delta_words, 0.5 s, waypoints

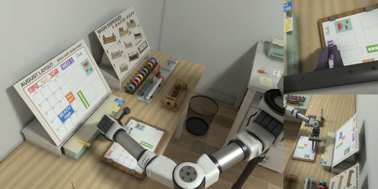R -25 868 758, 27 77 58, 90 0 -43, 12. Camera 908, 4 65 76, 100 -7 0

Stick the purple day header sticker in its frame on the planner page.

R right 3 away 8 close 12
